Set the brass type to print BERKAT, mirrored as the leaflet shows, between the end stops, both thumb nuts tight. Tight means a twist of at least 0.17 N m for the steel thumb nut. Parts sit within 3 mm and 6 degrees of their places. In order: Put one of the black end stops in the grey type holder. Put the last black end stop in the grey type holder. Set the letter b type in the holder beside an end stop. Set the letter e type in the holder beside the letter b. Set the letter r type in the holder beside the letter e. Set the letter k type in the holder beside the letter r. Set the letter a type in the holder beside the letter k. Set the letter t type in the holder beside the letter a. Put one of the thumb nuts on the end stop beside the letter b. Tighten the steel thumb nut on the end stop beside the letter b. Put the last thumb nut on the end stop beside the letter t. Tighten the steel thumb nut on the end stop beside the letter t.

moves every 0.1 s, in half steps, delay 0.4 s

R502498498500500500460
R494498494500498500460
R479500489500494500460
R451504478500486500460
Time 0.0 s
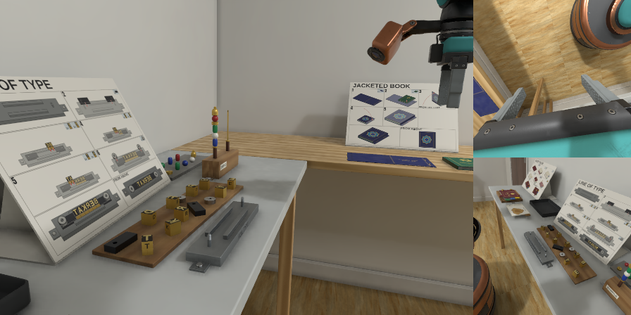C513 R612511428500600500461500408110

R418508466500476500470
R386514453500466500500
R357518443500458500500
R341520436500454502500
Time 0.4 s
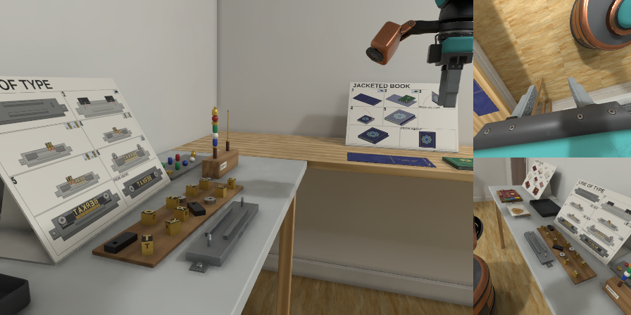C513 R610511427500600500463500407052

R333522432500452502500
R328524430500450502500
R328526430500450502500
R326526430500450502500
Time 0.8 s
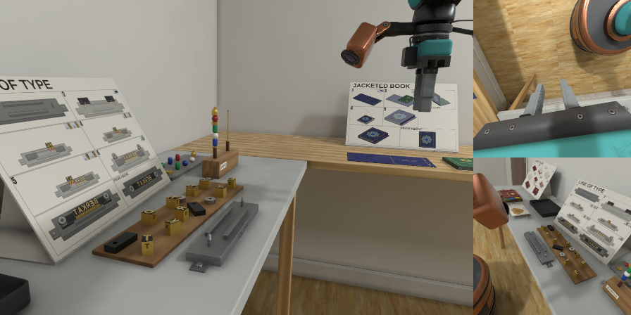C513 R592514421501600500480500402032

R328526430500450502500
R328526430498450502500
R328528430498450502500
R326528430498450504500
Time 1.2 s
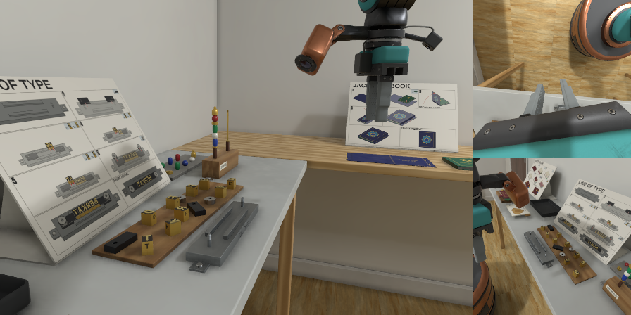C513 R565518411501600500507500400032

R326530430498448504500
R328532430500450504500
R329534432500450502500
R329536432500450502500
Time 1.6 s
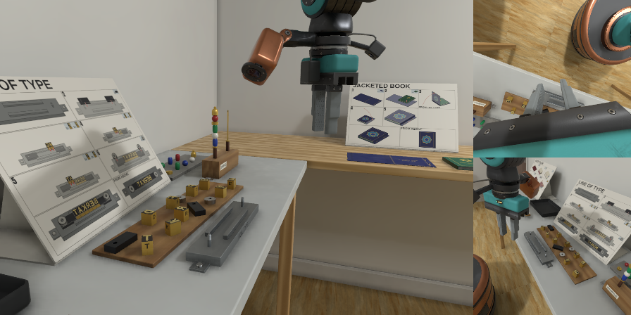C513 R538523400501600500534500406032

R329538432498450502500
R329540432498450502500
R331544432498450502500
R333548434498452502500
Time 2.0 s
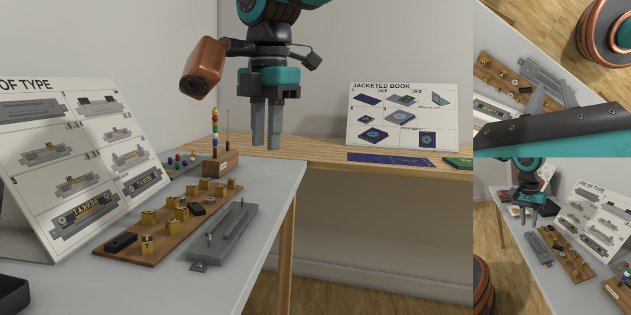C513 R510528390501600501558500419032

R337552436498452502500
R353558441498458502500
R373560450500464502500
R408556462500474502500
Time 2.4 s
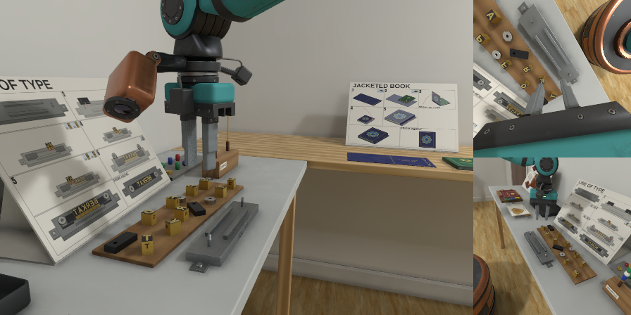C513 R483535380501600501578500438032

R443546477500482502500
R471532487
hold
hold
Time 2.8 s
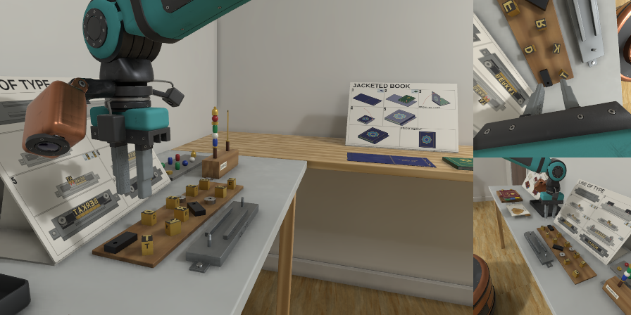C513 R461544371501600500590499457032

hold
hold
hold
hold
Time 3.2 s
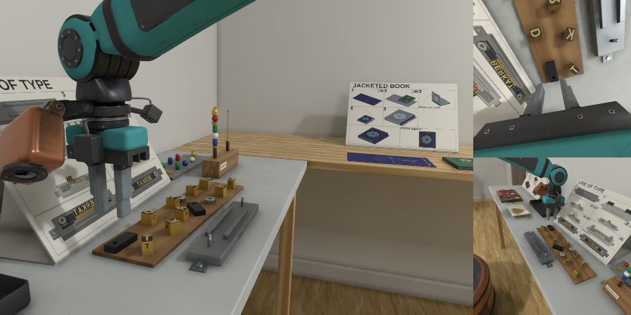C513 R455549369500600500593500462032

hold
R502496498
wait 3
R502498500
R504506504
R508516508
R510528510
R510536508
R508542504
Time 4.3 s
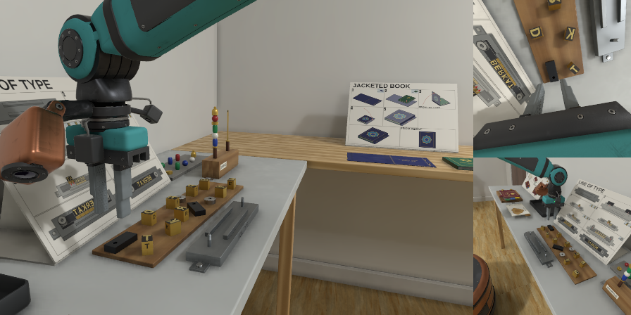C513 R455549369500600500593500462032

R506544502
R504542500
R502536500
R500528498
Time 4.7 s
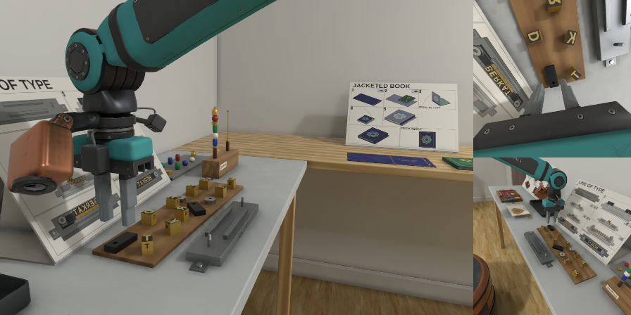C513 R456554370500600500592500462032

R500520498
hold
hold
hold
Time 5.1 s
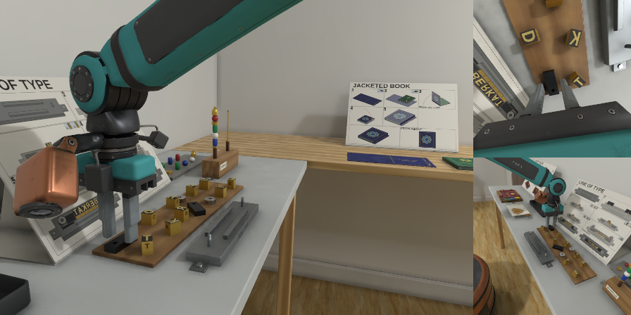C513 R457561370500600500592500462032

R502498500500500500468
hold
hold
hold
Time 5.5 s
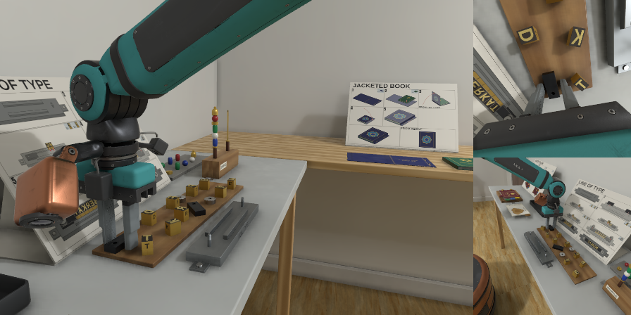C513 R457563370500600500593500462032

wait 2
R502486498
R504472500
R520448501500498500500
R544432502500496500500
R584434506500492500500
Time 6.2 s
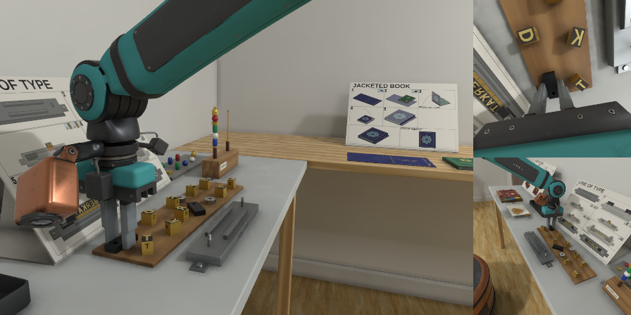C513 R457563370500600500592500462022

R617446508500490500500
R627466510500490500500
R615482508500490500500
R584498506
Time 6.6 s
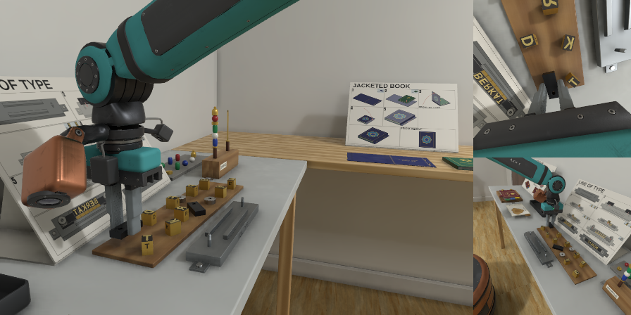C513 R460556371500600500593500463022

R556508503500496498500
R530510503
hold
hold
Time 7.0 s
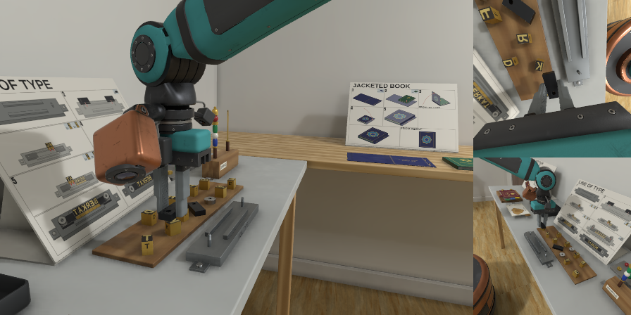C513 R479550372499600500595501469022

hold
hold
R520498493502500500500
R537500486
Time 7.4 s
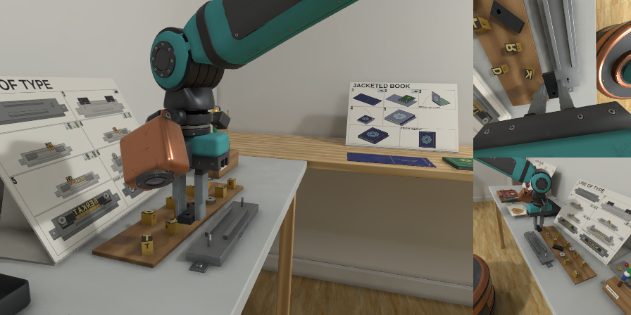C513 R484552373500600500595500470022

R551504481
R549506484
R535506488
R522506493
R510506496
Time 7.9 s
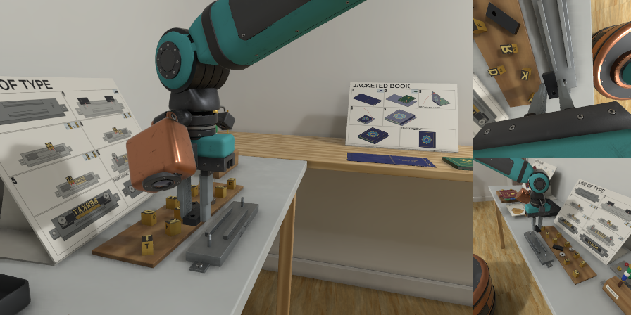C513 R487552372500600500595500470022

R504504498
R502506498
R502508500
R502510498
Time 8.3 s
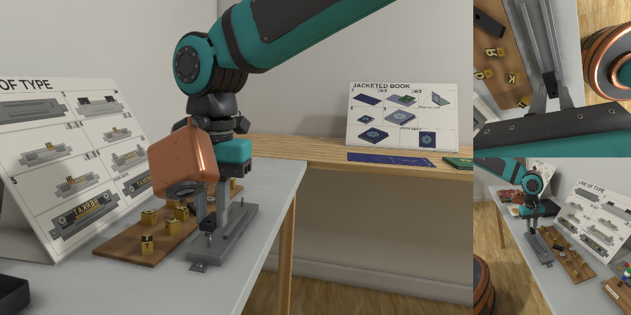C513 R492554370500600501595500470022

R502510500
R502512498
R502514498
R502516498
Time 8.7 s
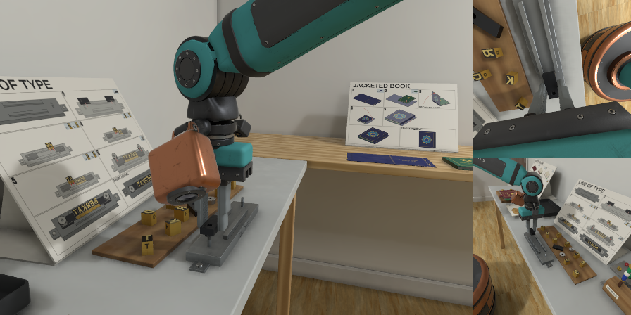C513 R493555370500600501595500470022

R502512498
R502512498
R502514498
R502516498
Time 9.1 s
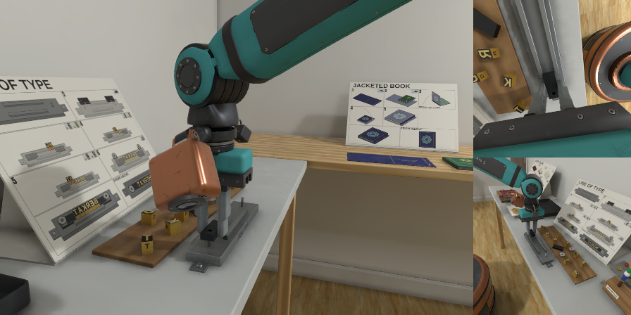C513 R493558370500600501595500470022

R502518498
hold
hold
hold
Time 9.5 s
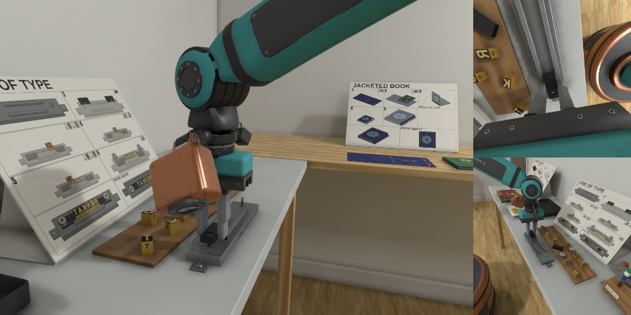C513 R493558370500600501595501470022

hold
hold
R502498498500500500514
hold
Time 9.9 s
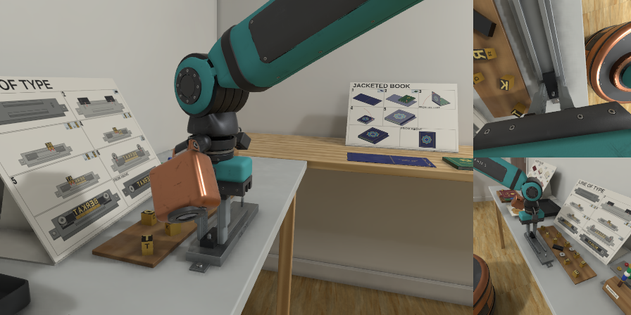C513 R493561370500600501595500470022

hold
hold
hold
hold
R502484500
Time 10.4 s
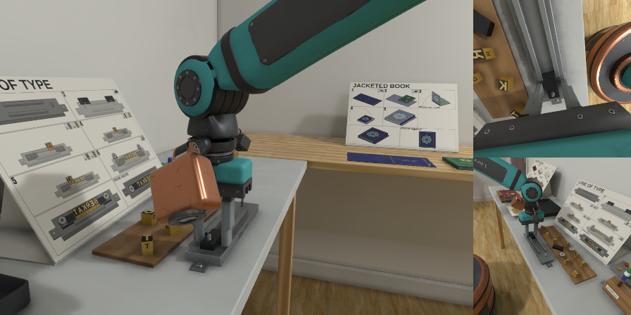C513 R493561370500600501595500470036

R500470504500498500500
R495450520500488500500
R488438545500474500500
R476444581500452500500
R465458614500434500500
R461478636500422500500
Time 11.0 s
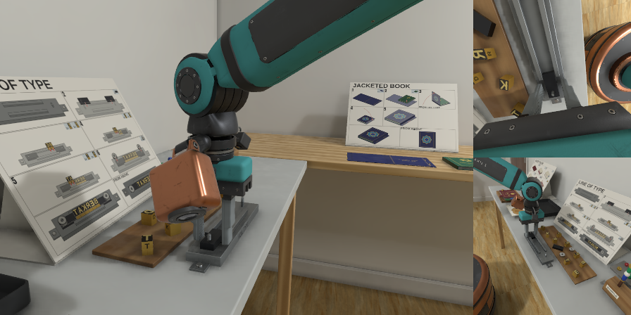C513 R493559370500600501595500470036

R459492642500420500500
R464506630500428500500
R469514610500440500500
R480520577502456500500
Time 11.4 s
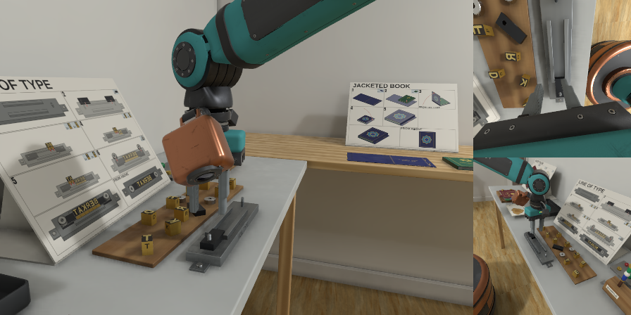C513 R490551380500600500600500491036

R488520549502472500500
R495514522
hold
hold
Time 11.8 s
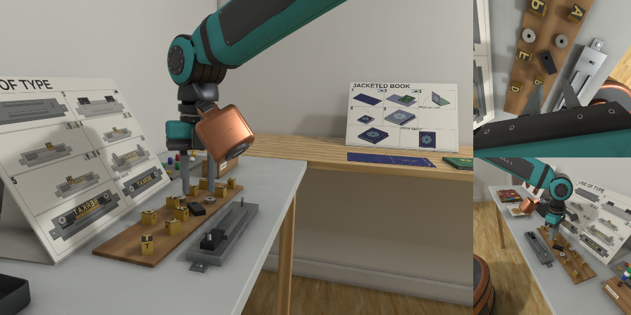C513 R483551401500600499595501531036

hold
hold
hold
R500498496
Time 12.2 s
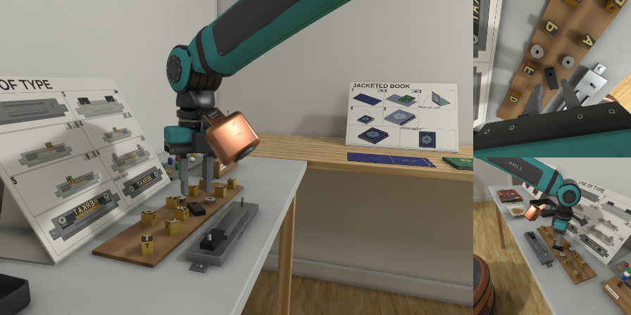C513 R482554408500600500590500543036

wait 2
R500512496
R500526498
R498540498
R500542498
R500536498
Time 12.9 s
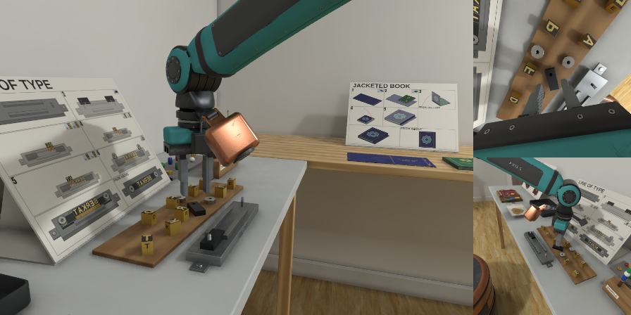C513 R482554408500600500590500543036

R502524498
R500514498
hold
hold
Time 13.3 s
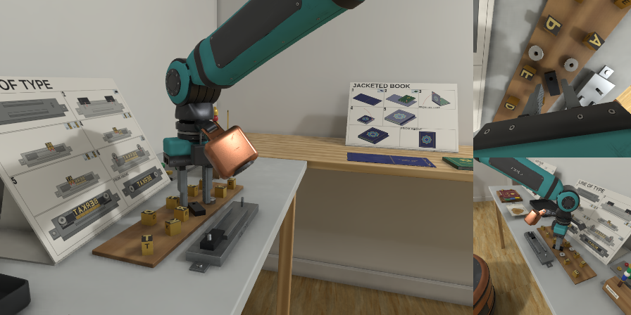C513 R481560408500600500590500543036

R502498498500500500464
R502496498
hold
hold
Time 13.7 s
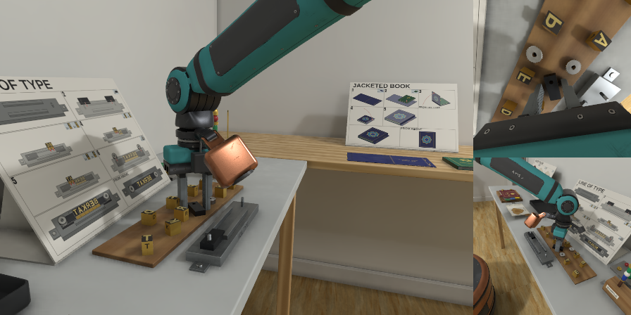C513 R481563408500600500590500543036

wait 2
R500484498
R504468498500502500500
R514444497500512500500
R534428496500530500500
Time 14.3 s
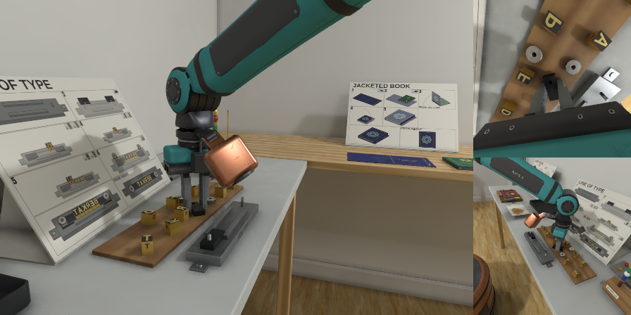C513 R481563408500600500590500543022

R566436495500562500500
R596456493500588500500
R606482493500598500500
R598498493500590500500
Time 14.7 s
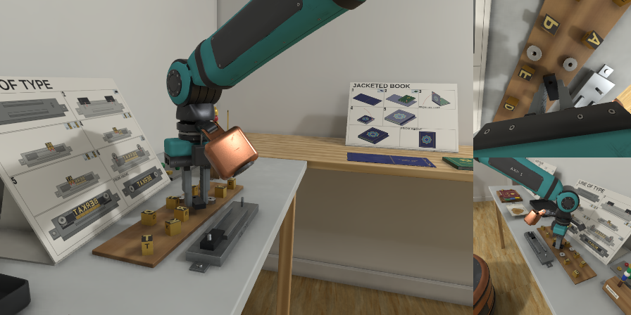C513 R482558408500600500592500540022

R572508495500568498500
R548512496500546498500
R526508497
hold
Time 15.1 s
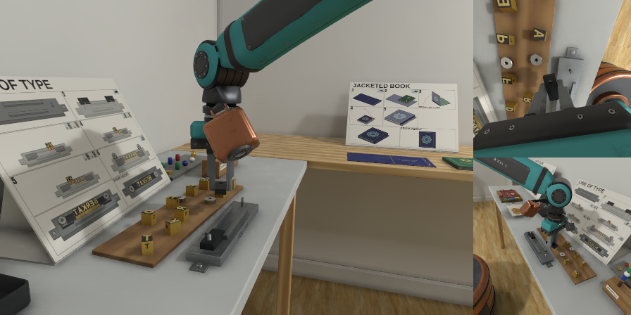C513 R496552407500600500600500496022

hold
hold
hold
R502500498502500500500
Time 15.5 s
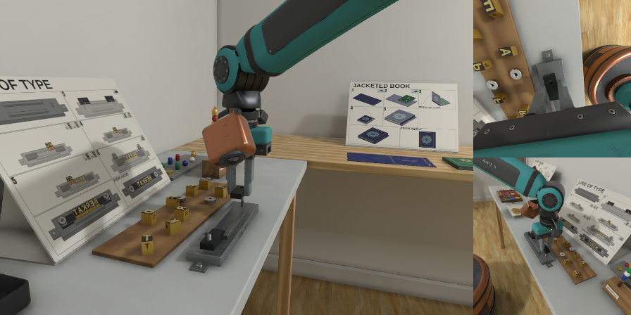C513 R504554407500600500596500471022

R502504498
R502508498
R500510498
R500510498
R500510498
R502510498
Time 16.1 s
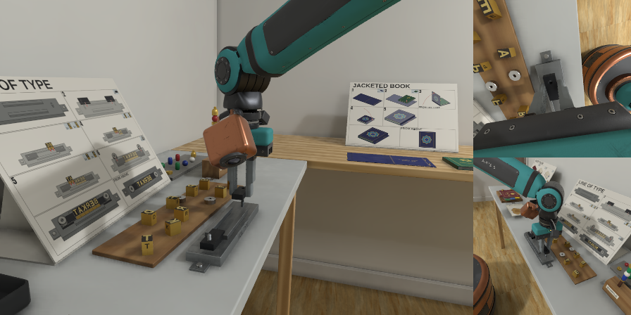C513 R504554407500600500596500470022

R502512498
R502514498
R500512498
R500512498
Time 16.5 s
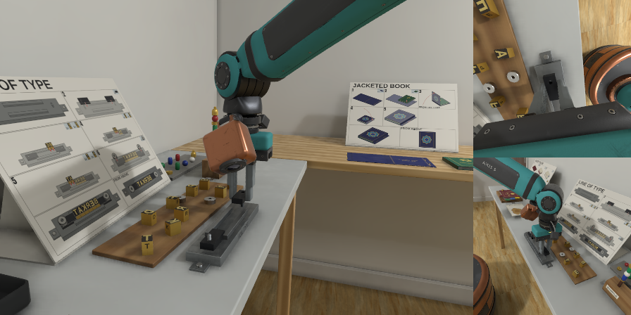C513 R504556407500600500596500470022

R500514498
R500516498
R502518498
hold
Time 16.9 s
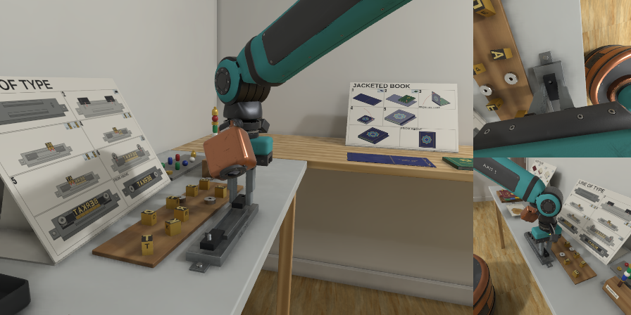C513 R504559407500600500596500470022

hold
hold
R502502498
R502476498
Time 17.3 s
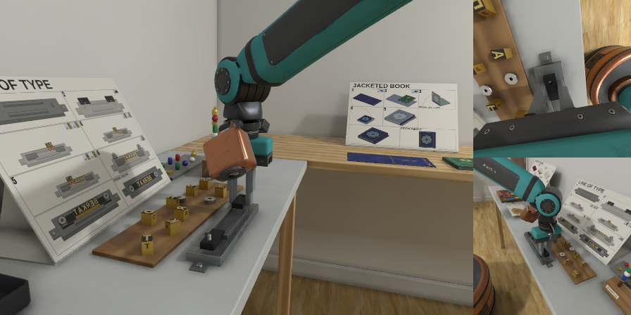C513 R504559407500600501596500470022

R502458498
R502460498
R500472498
hold
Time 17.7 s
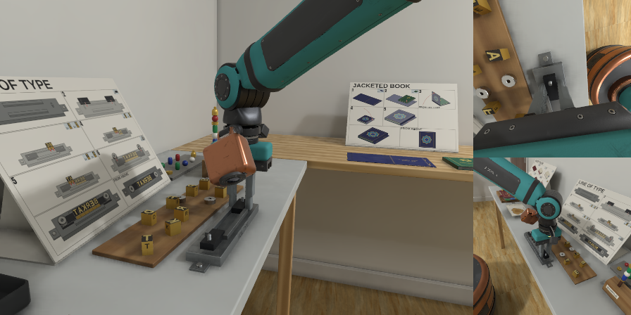C513 R504561407501600500596499470022

hold
hold
hold
R502500498498500502500
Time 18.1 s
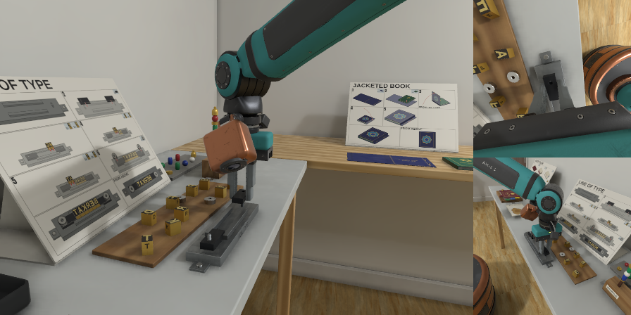C513 R504556407500600500596500470022

R500506498
R500510498
R500510498
R500510498
R502512498
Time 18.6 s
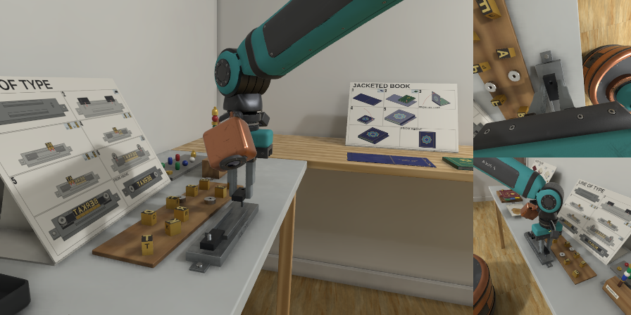C513 R504555407500600500596500470022

R502514498
R502514498
R502512498
R500510498
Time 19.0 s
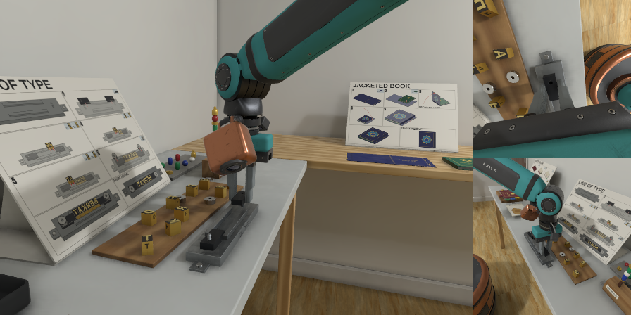C513 R504557407500600499596500470022

R500508498
R500506498
hold
hold
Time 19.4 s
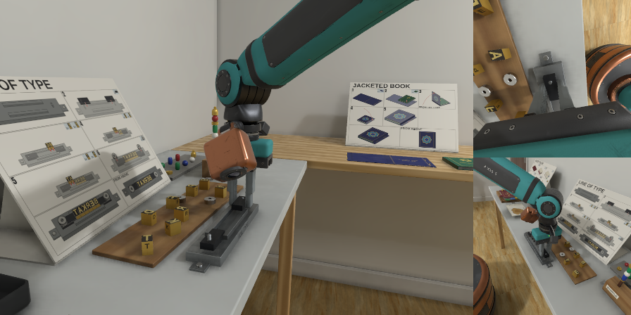C513 R504560407500600499596500470022

hold
R502498498500500500514
hold
hold
hold
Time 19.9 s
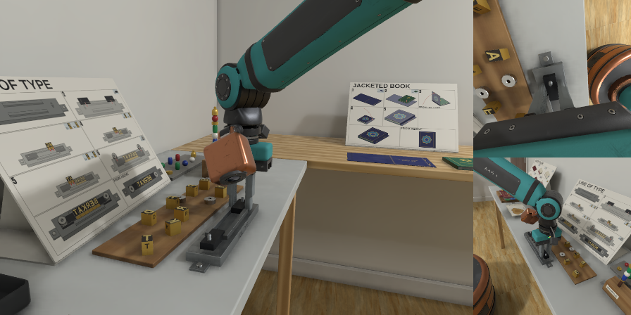C513 R504561407500600499596500470022

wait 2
R500484498
R498470500
R489446517500498500500
R476432539500496500500
R456434578500492500500
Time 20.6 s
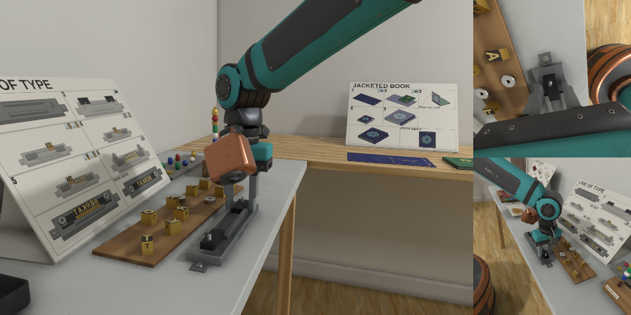C513 R504561407500600499596500470036

R437448611502488500500
R424468634502484500500
R419484640502484500500
R426500630502486500500
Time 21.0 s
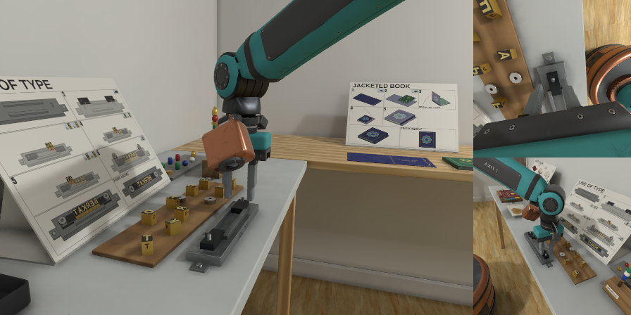C513 R503555409500600499596500471036

R437510607502488500500
R456518576
R472520547
R487514523502498500500
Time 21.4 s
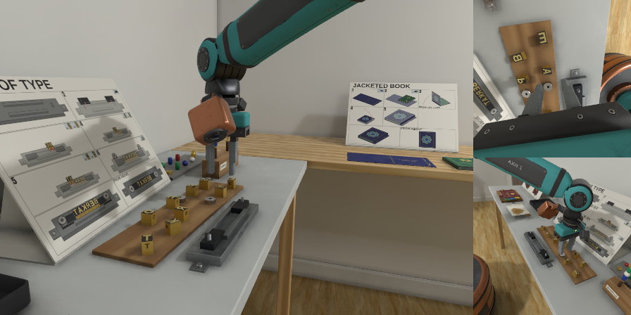C513 R492548428500600499598500478036

hold
hold
hold
R500512500
